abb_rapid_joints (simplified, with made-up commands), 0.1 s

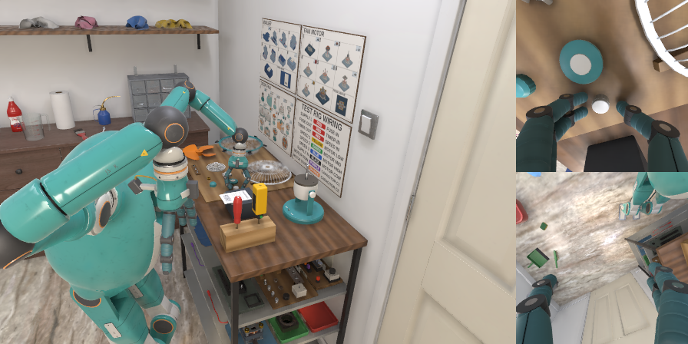R joints 7 113 45 109 126 -113 -51, 298 -380 380, 2 0 -100, 0 100 0, 126, tips 0 -75 146, 12 74 147, -12 74 147. L joints 93 112 -115 109 -69 53 1, 298 495 26, -4 -18 -98, 100 -2 -3, 40, tips 0 29 146, 12 -28 146, -12 -28 146. Torso joints 463. Base. Camera 486 -944 821, -6 89 -44, 100 8 3
T_ROB_R: MoveAbsJ [6.5,113.1,44.8,109.0,125.7,-112.8,-50.7], v10, fine, tool0;
T_ROB_R: g_MoveTo 126.1;
T_ROB_R: Set_thumb [0.0,-74.9,145.6];
T_ROB_R: Set_index [11.5,73.7,146.7];
T_ROB_R: Set_middle [-11.5,73.7,146.7];
T_ROB_L: MoveAbsJ [92.7,112.0,-114.8,109.1,-68.9,53.4,1.0], v10, fine, tool0;
T_ROB_L: g_MoveTo 39.7;
T_ROB_L: Set_thumb [0.0,29.0,145.7];
T_ROB_L: Set_index [11.5,-27.9,146.4];
T_ROB_L: Set_middle [-11.5,-27.6,146.4];
Set_torso [462.8];
Set_base [0.0,0.0,0.0];

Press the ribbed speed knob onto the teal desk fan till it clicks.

T_ROB_R: Set_index [11.5,73.6,146.8];
T_ROB_R: Set_middle [-11.5,73.6,146.8];
T_ROB_L: MoveAbsJ [92.8,112.1,-114.7,109.1,-68.9,53.7,1.0], v10, fine, tool0;
T_ROB_L: g_MoveTo 34.3;
T_ROB_L: Set_thumb [0.0,24.0,145.7];
T_ROB_L: Set_index [11.5,-23.9,146.4];
T_ROB_L: Set_middle [-11.5,-23.6,146.4];
Set_base [-0.1,0.2,0.0];
